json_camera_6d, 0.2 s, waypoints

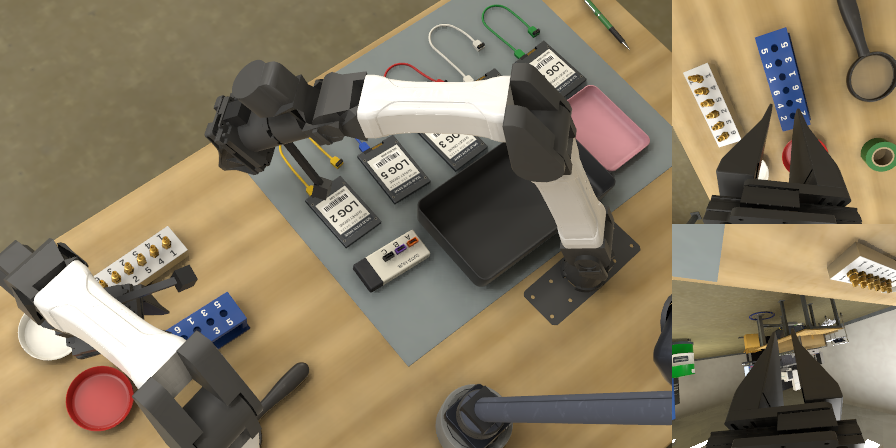R -154 -91 1449, -76 15 63, -22 86 -46, 17. L -227 129 1325, 28 25 93, 16 94 -30, 26. Camera 1384, 6 -43 -90
{"right": {"position": [-0.154, -0.091, 1.449], "rotation": [0.610, 0.495, 0.619, -0.224, 0.857, -0.465], "gripper": 0.017}, "left": {"position": [-0.227, 0.129, 1.325], "rotation": [0.946, -0.230, -0.229, 0.156, 0.942, -0.298], "gripper": 0.026}}

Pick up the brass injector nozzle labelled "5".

{"right": {"position": [-0.224, 0.006, 1.397], "rotation": [0.429, 0.415, 0.803, -0.008, 0.890, -0.456], "gripper": 0.017}, "left": {"position": [-0.215, 0.128, 1.329], "rotation": [0.786, -0.569, -0.243, 0.490, 0.812, -0.316], "gripper": 0.026}}
